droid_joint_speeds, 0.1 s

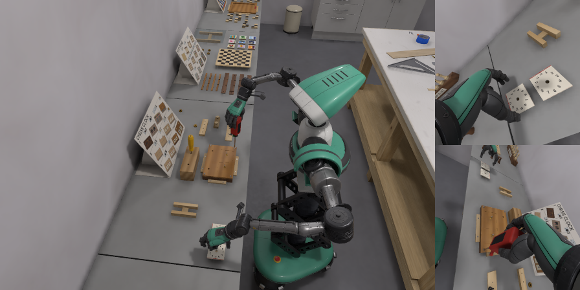R joints 94 74 -71 127 102 -66 -6, 400 -156 1084, 2 0 -100, 51 86 1, 36, tips 15 21 124, 21 71 125, 4 72 125, -12 70 122, -28 68 109. L joints 60 105 -69 113 84 -38 14, 423 476 944, 0 0 -100, -100 0 0, 84, tips 15 3 125, 24 -96 125, 6 -96 125, -10 -40 66, -21 -39 60. Torso joints 270. Base. Camera 334 1166 2155, 9 -73 -68, -99 -13 1

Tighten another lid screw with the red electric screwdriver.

[0.00, -0.02, 0.00, 0.01, -0.02, 0.01, 0.03, 0.79, 0.000, 0.000, 0.000, 0.000, 0.000, 0.000, 0.000, 0.000, 0.000, 0.000, 0.000, 0.000, 0.000, 0.000, 0.000, 0.00, 0.00, 0.00, 0.00, 0.00, 0.00, 0.00, 0.13, 0.000, 0.000, 0.000, 0.000, 0.000, 0.000, 0.000, 0.000, 0.000, 0.000, 0.000, 0.000, 0.000, 0.000, 0.000, 0.000, 0.000, 0.000, 0.00]
